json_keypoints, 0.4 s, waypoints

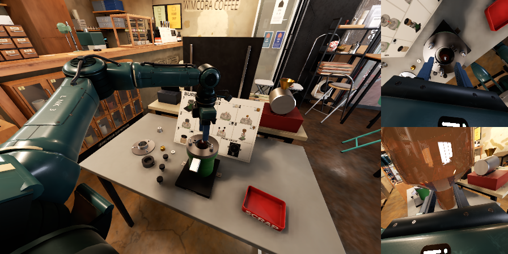R 553 -301 276, 41 91 1, 91 -41 0, 42. L 495 198 217, 0 0 -100, -80 -60 0, 50. Base. Head 29 35. Camera 107 42 531, 72 39 -57, 48 -88 0
{"right": {"points": [503.6, -410.7, 274.3, 524.6, -288.6, 275.7, 580.9, -313.9, 275.7]}, "left": {"points": [495.1, 197.8, 336.6, 467.3, 177.1, 216.5, 523.6, 219.0, 216.8]}, "base": [0.0, 0.0, 0.000], "head": [0.501, 0.606]}

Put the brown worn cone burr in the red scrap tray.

{"right": {"points": [503.5, -410.7, 274.7, 529.0, -290.6, 276.2, 576.2, -311.8, 276.2]}, "left": {"points": [492.4, 198.8, 320.9, 469.5, 181.7, 200.8, 516.0, 216.4, 201.0]}, "head": [0.499, 0.605]}
